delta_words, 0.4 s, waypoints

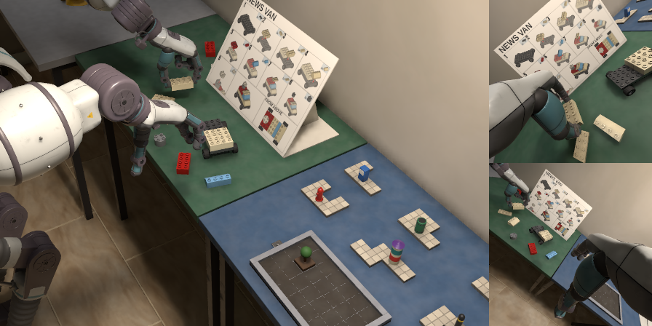R -152 858 967, 0 100 0, 75 0 66, 119, tips 21 -14 152, 30 130 154, 6 130 155. L -164 1020 1469, 0 100 1, -96 0 -29, 38, tips 22 -18 153, 22 -96 155, 9 -56 79. Camera 1103, 1 67 74, 100 -2 0

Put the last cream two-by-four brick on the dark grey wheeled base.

R right 0 tipaway 0t500500500i500500500 L right 63 up 10 near 99 cw 2 close 15t501479497i502521496m500500500
